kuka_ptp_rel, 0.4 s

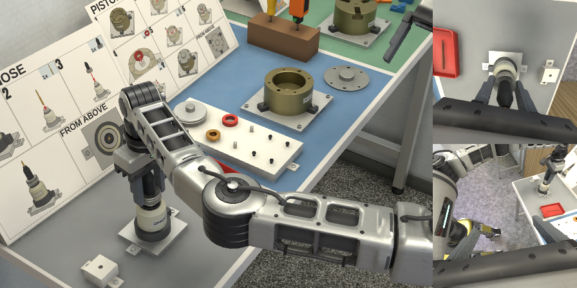R joints 77 47 -28 130 -61 86 -2, 276 -78 1197, 3 74 -67, 100 2 6, 110. L joints 89 32 -86 52 -93 92 -161, 590 286 962, 0 0 -100, 2 100 0, 42. Torso joints 408. Camera -112 851 1815, 53 -56 -64, -73 -68 -1

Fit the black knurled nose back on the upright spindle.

L: PTP_REL {A1 -0.15, A2 -0.06, A3 0.37, A4 -0.09, A5 -0.27, A6 0.22, A7 24.32}
L: GRIP(55.2)
